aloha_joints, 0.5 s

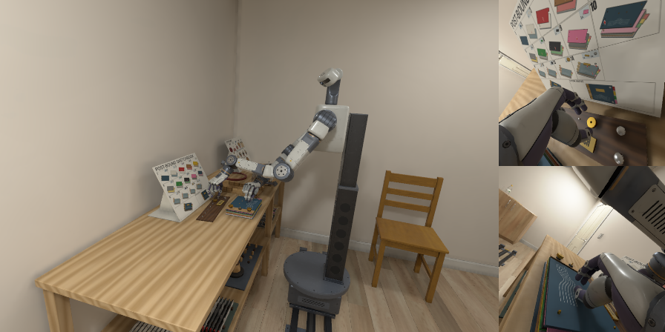R joints 40 -9 -89 49 1 17 40, 431 312 50, 13 66 -74, 14 73 67, 9, tips 16 38 122, 24 61 125, 7 61 125, -10 40 66, -21 39 59. L joints 29 17 -19 71 -9 -76 63, 638 328 53, 0 0 -100, -66 -75 0, 34, tips 15 -22 125, 24 -71 126, 6 -71 125, -10 -41 66, -21 -39 60. Torso joints 799. Base. Camera 41 1583 590, 29 -92 -25, -95 -31 5
[0.498, 0.291, -0.325, 1.239, -0.158, -1.330, 1.091, 0.35, 0.015, -0.022, 0.125, 0.024, -0.071, 0.126, 0.006, -0.071, 0.125, -0.010, -0.041, 0.066, -0.021, -0.039, 0.060, 0.701, -0.150, -1.557, 0.862, 0.017, 0.288, 0.702, 0.09, 0.016, 0.038, 0.122, 0.024, 0.061, 0.125, 0.007, 0.061, 0.125, -0.010, 0.040, 0.066, -0.021, 0.039, 0.059, 0.799, 0.000, 0.000, 0.000]

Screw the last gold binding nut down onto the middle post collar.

[0.497, 0.274, -0.330, 1.130, -0.178, -1.232, 1.120, 0.23, 0.015, -0.028, 0.125, 0.024, -0.065, 0.126, 0.006, -0.066, 0.125, -0.010, -0.041, 0.066, -0.021, -0.039, 0.059, 0.691, -0.167, -1.560, 0.809, 0.013, 0.306, 0.696, 0.46, 0.014, 0.003, 0.125, 0.024, 0.062, 0.125, 0.007, 0.061, 0.125, -0.010, 0.040, 0.066, -0.021, 0.040, 0.059, 0.798, 0.000, 0.000, 0.000]
